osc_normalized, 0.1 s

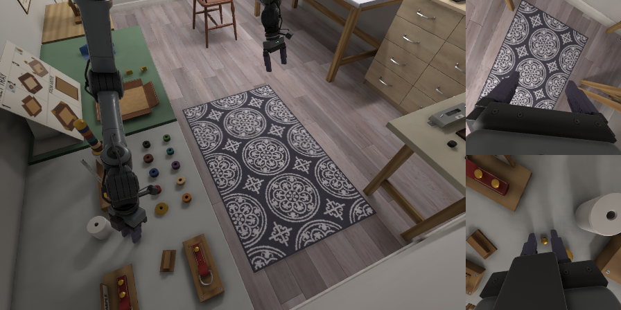R 132 -701 20, -11 -31 -94, -95 31 0, 31. L 515 183 75, 27 -25 -93, -66 -75 2, 94. Camera 491 -874 741, -11 58 -80, 99 17 -2

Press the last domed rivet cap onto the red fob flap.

[0.000, 0.000, 0.000, 0.000, 0.000, 0.000, 1.00, 0.000, 0.000, 0.000, 0.000, 0.000, 0.000, -1.00]
